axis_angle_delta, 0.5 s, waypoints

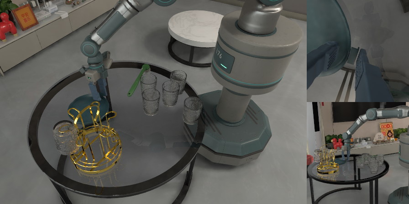R 713 -126 16, -3 16 -99, -72 -69 -9, 36. Camera 770 727 789, -25 -66 -71, -94 34 1

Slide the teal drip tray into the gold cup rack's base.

position: 0.0 0.0 0.0; rotation: -0.27 -0.96 0.09 0.4; gripper: 0.0
